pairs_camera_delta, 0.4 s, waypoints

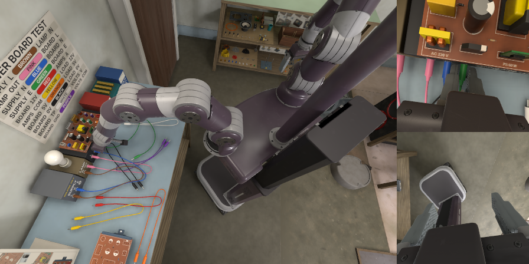R 457 -321 896, -3 44 90, 97 -20 13, 94. L -468 65 868, -51 28 81, 20 -88 43, 17. Base. Camera 872, 4 -44 -90

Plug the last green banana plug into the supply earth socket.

R: position x=-1 y=+0 z=+0 | L: position x=+18 y=-8 z=-22 rotation rx=-0.2 ry=-1.4 rz=-2.1 grip=+8 | base forward=+0 left=+0 turn_left=+0.0
